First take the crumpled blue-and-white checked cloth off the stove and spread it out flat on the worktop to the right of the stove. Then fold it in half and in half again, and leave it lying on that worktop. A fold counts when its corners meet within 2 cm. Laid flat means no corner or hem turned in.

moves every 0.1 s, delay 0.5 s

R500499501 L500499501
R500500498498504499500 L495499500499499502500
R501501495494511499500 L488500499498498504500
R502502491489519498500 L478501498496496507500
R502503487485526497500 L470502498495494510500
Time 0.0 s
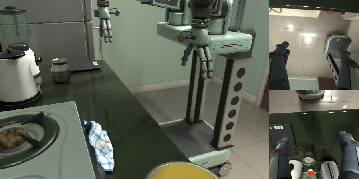C524 R464558540500600500534500406126t500425646i512574647m488574647e483501556 L558567444500600500465500594126t500575645i512426647m488426647e568509467

R503503484483530497500 L465502497494493512500
R504503483482532496500 L462502497493493513500
R504504482481533496500 L461503497493493514500
R505504482480534496500 L461503497492493514500
R505505481480534496500 L461503497492492514500
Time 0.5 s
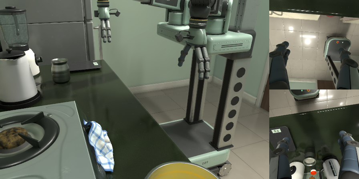C524 R465559537501600491519491402126t500425646i512574647m488574647e483502559 L553568443494600497462501593126t500575645i512426647m488426647e566510468

R506505481481534496500 L462504497493492514500
R506505481481534496500 L462505496493492514500
R506506480481534496500 L462506496493493514500
R506506481480533494500 L462507496492493514500
R507506481479531490500 L463508496491493513500
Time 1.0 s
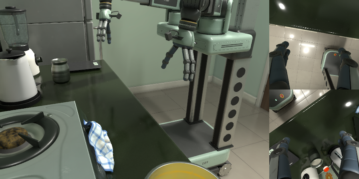C524 R466560530496594467474467409126t500425646i512574647m488574647e488506566 L537569441477596486453502588126t500575645i512426647m488426647e562513472

R507507481477528486500 L463509496491493513500
R507507481476525483500 L464510495490493512500
R506508482475524481500 L464510495490493512500
R506508482475523480500 L465512495490493511500
R507509482475523480500 L465512495490493511500
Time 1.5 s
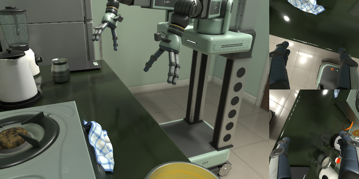C524 R468563521483584448436450441126t500425646i512574647m488574647e498513569 L522572439462589474444501583126t500575645i512426647m488426647e558518477

R508509481475522480500 L465514495490493511500
R509510480475522480500 L465514494490492511500
R509510480475522480500 L465515494490492512500
R509510480475522480500 L466514494490493511500
R509509481477521481500 L468514495490494511500
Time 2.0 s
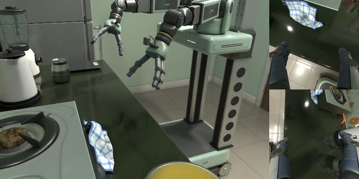C524 R471566513481568429411457483126t500425646i512574647m488574647e502524573 L508576437452578459436502577126t500575645i512426647m488426647e551527482

R507508484480519484500 L471511496492495509500
R506507487483515487500 L476509497493495508500
R504505491488511491500 L483506498
L491503499497498503500
hold
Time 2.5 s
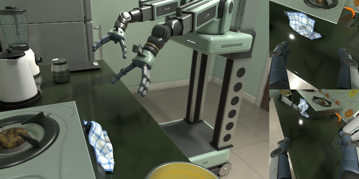C524 R474569504473547416404483522126t500425646i512574647m488574647e509536573 L494582434447564444428501570126t500575645i512426647m488426647e543539486

hold
L500499501
hold
hold
hold
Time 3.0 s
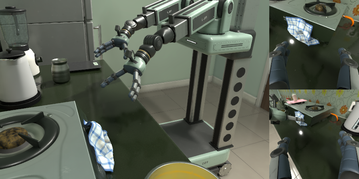C524 R476571501465538414407500537126t500425646i512574647m488574647e514542571 L487585433445556438425500567126t500575645i512426647m488426647e538544488

hold
R500498501
L500498501
hold
hold
R500499500
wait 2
Rt500506500i500493500m500493500 L497503496502501498500t500494500i500507500m500507500
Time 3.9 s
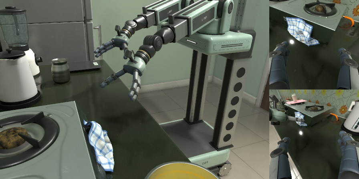C524 R476571501465538414407500537126t500425646i512574647m488574647e514542571 L488584433445556438425500567126t500575645i512426647m488426647e538544488

Rt500512500i500488500m500488500 L494507492503501495500t500488500i500512500m500512500
Ri500489500m500489500 L491510488504501493500t500488500i500512500m500512500
Rt500510499i500490499m500490499 L490512486504502492500t500490500i500511500m500511500
Rt500507500i500489500m500489500 L490512486505502492500t500493500i500511500m500511500
Rt500506500i500489500m500489500 L491512486505502492500t500494500i500511500m500511500
Rt500506500i500488500m500488500 L491512486505501492500t500495500i500511500m500511500
Rt500506500i500489500m500489500 L491512486505501492500t500494500i500511500m500511500
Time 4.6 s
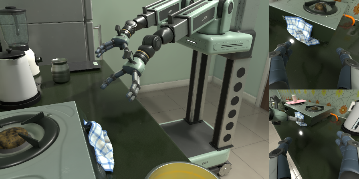C524 R476571501465538414407500537111t500435646i512563647m488563647e514542571 L486586431447560440426501567111t500565646i512437647m488437647e536544485

Rt500507500i500489500m500489500 L490512486505502491500t500493500i500511500m500511500
Rt500508500i500488500m500488500 L490512486505502491500t500492500i500511500m500511500
Rt500509500i500488500m500488500 L490512486505502491500t500491500i500512500m500512500
Rt500509500i500488500m500488500 L490513487505502492500t500491500i500512500m500512500
Rt500509500i500495500m500495500 L490513487505501492500t500491500i500511500m500511500
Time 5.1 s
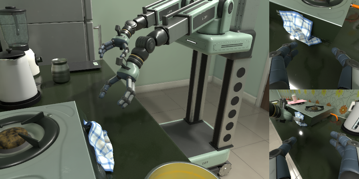C524 R476571501465538414407500537085t500445646i512547647m488547647e514542571 L483592425452569445428505569086t500556646i512452647m488452647e529544477

Rt500509500i500495500m500495500 L490513486505501492500t500492500i500505500m500505500
Rt500511500i500496500m500496500 L490512486504502492500t500489500i500505500m500505500
Rt500508500i500499500m500499500 L491512486504502492500t500488500
Rt500508498i500492498m500492498 L491512487504502492500t500497499i500504499m500504499
Rt500505500i500498500m500498500 L492510488504501492500t500487496i500511497m500511497
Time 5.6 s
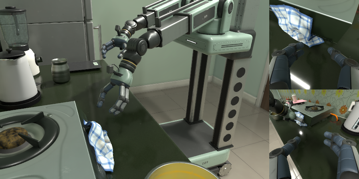C524 R476571501465538414407500537058t500457646i512532647m488532647e514542571 L479597420460577451430508571058t500543646i512468647m488468647e521545468

Rt500509498i500492498m500492498 L494507491503501494500t500495499i500503499m500503499
Rt500519495i500487497m500487497 Lt500486497i500507498m500507498
Rt500500501i500502500m500502500 Lt500502502i500494502m500494502
Rt500495502
Rt500490503i500509502m500509502 Lt500506502
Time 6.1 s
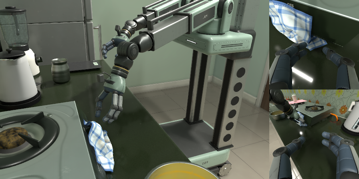C524 R476571501465538414407500537040t500469645i512526646m488526646e514542571 L475603415468584457433512573039t500531645i512475646m488475646e512546459

Li500497500m500497500
L499500501
L498505498
L496511496
L495515493
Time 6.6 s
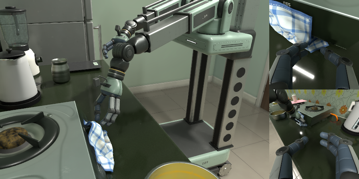C524 R476571501465538414407500537036t500473646i512526646m488526646e514542571 L475604413470586458434513574036t500527646i512474647m488474647e510547457

L494517492
L494517492
L495515493
L496511495
hold
hold
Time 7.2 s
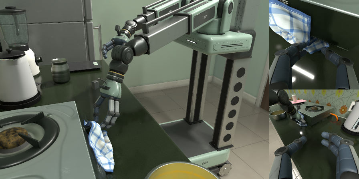C524 R476571501465538414407500537039t500471646i512528646m488528646e514542571 L473607412470586458434513574038t500528646i512473646m488473646e509550455

hold
hold
Lt500501500
L500501500
hold
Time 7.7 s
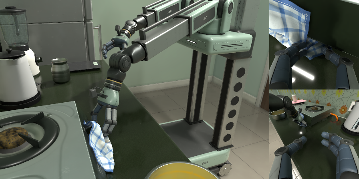C524 R476571501465538414407500537039t500471646i512528646m488528646e514542571 L472612410470586458434513574038t500528645i512473646m488473646e507554453

L500502500
hold
hold
Lt500502501
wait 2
Lt500496500i500505500m500505500
L499502499500501499500
L499502499499503498500t500495500
L500502499498504497500t500496500i500505500m500505500
L501502500498505497500t500496500i500505500m500505500
L501502500498506496500t500496500m500505500
L501502500497507496500t500495500i500505500m500505500
L501503500497508495500i500505500m500505500
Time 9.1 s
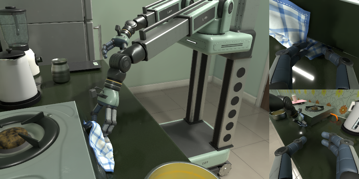C524 R476571501465537414407500537039t500471646i512528646m488528646e514542571 L471612410469586459434512574032t500526645i512476646m488476646e507554453

L500503500496509495500t500496500i500505500m500505500
L500503500496510494500t500496500i500505500m500505500
L501503500497510495500t500496500i500505500m500505500
L501502500498507496500t500496500i500505500m500505500
Lt500497501i500505500m500505500
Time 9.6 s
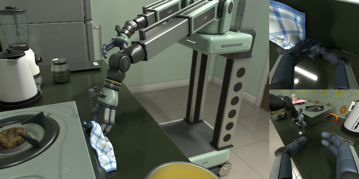C524 R476571501465537414407500537039t500471646i512528646m488528646e514542571 L471612410469586458441517579021t500521645i512482646m488483647e507554453

L501502500t500497501i500505500m500505500
Lt500497501i500505500m500505500
L500503499t500496500i500505500m500506500
L500503500t500495500i500505500m500506500
Lt500495500i500505500m500501500
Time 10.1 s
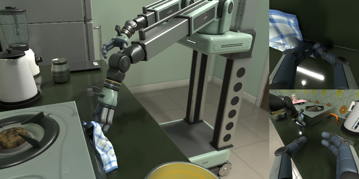C524 R476571501465537414407500537039t500471646i512528646m488528646e514542571 L471612410469586459451523584009t500515645i512489647m488489647e507554453

Lt500495500i500504500
Lt500495500m500500499
Lt500495500
Lt500494500
Lt500496498i500505498m500504499
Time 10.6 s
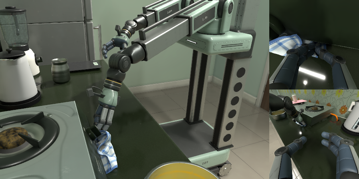C524 R476571501465537414407500537039t500471646i512528646m488528646e514542571 L471612409470586458452524584000t500510645i512496647m488494647e507554452

Lt500490494i500510495m500509497
Lt500484491i500515493m500514495
L502500504t500484491i500515492m500514494
L507495509
L512488515
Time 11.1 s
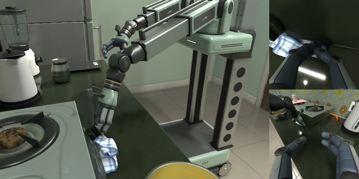C524 R476571501465537414407500537039t500471646i512528646m488528646e514542571 L471612409470586458452524584000t500505647i512497648m488492646e507554453

L516479520500499501500
L517472523500498504500
L515468525500496507500
L513466525500495510500
L512465524500495511500
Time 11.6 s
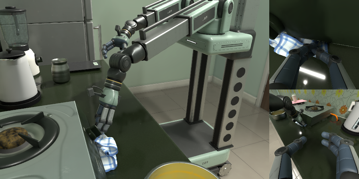C524 R476571501465538414407500537039t500471646i512528646m488528646e514542571 L473611411470586459452524584000t500502644i512499647m488497645e508553454

L511467524501495511500t500501500i500499499m500500501
L510468523501495510500
L508474518500496508500t500499499i500501498m500501500
L505483512500498505500t500496498i500503498m500503498
Lt500499499i500501499m500501499
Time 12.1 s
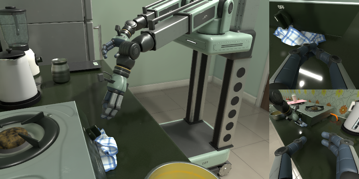C524 R476571501465538414407500537039t500471646i512528646m488528646e514542571 L479600420464583457446519582000t500502644i512499647m488497645e518544464

Lt500499500
hold
Lt500498499
Lt500499500
hold
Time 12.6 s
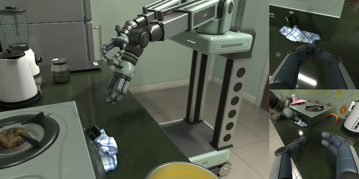C524 R476571501465538414407500537039t500471646i512528646m488528646e514542571 L482591427458579456441513579000t500504645i512497646m488496646e524539472

Lt500499499
Lt500499499
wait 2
Lt500498499m500502499
L500500498500500501500t500502500i500498500m500499500
L502502493t500518503i500482503m500483503
L503504488499501502500t500536503i500466503m500467503
L503505484499501502500t500539501i500462501m500462501
L504506482499501503500t500531498
L503506481499501502500i500481497m500481497
L504506481499501502500m500490498
L504506481499501502500
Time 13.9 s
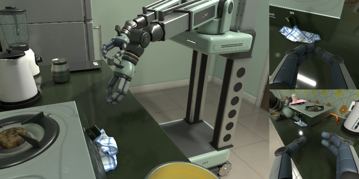C524 R476571501465538414407500537039t500471646i512528646m488528646e514542571 L482591425457579456441512580019t500519647i512483649m488483648e525539470

L504506482499502503500
L503506482499502503500t500501500
L504506482
L504506481499501502500
L504506482499501502500
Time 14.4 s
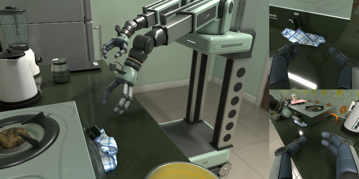C524 R476571501465538414407500537039t500471646i512528646m488528646e514542571 L483594417454577455442512580080t500549645i512452647m488452647e527542464

L504506482498501503500
L503506482498501503500
L503505482499502503500
L503505481499502502500
L504506481499502502500
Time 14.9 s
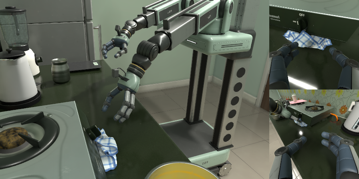C524 R476571501465538414407500537039t500471646i512528646m488528646e514542571 L484597410450575456443511582082t500550645i512451647m488451646e530546457

L504506482499501502500
L504506482499501503500
L504506482499501503500
L504506482499501503500
L503504485499501502500
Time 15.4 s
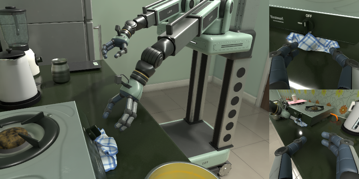C524 R476571501465538414407500537039t500471646i512528646m488528646e514542571 L486599403447572456445510583082t500550645i512451647m488451646e532550450

L502502490
hold
hold
hold
L496505498
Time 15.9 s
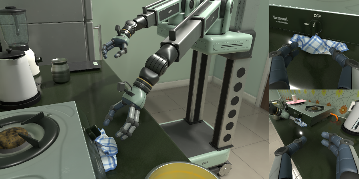C524 R476571501465538414407500537039t500471646i512528646m488528646e514542571 L487602395444570456445509583082t500550645i512451647m488451646e534553443

L493511496
L490517494
L489519493
L489519493
L490517493
L493512495
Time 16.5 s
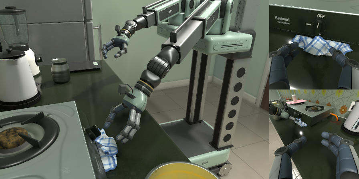C524 R476571501465538414407500537039t500471646i512528646m488528646e514542571 L487603394443569456446509583082t500550645i512451647m488451646e534555441

hold
hold
hold
hold
L500500501
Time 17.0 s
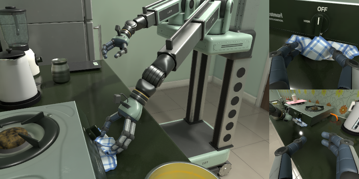C524 R476571501465538414407500537039t500471646i512528646m488528646e514542571 L483610391443569456446509583082t500550645i512451647m488451646e530561438

L500502501
L499503501
L499505500
L499506500
L500499500
hold
